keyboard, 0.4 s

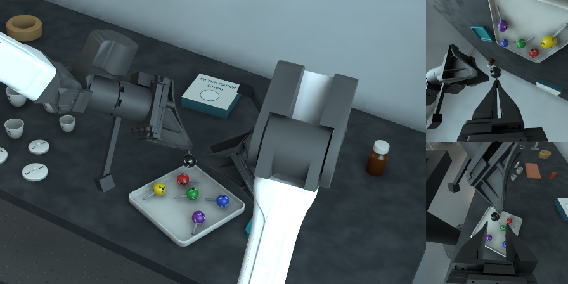R 55 716 889, -72 62 30, 44 7 90, 38. L 12 722 912, 85 44 28, -51 59 63, 3. Camera 852, 5 61 79, 100 -8 0

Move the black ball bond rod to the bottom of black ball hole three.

R> d30 r7 s42 e7 l18 x1 L> a16 f36 s9 k27 q16 j7 x3
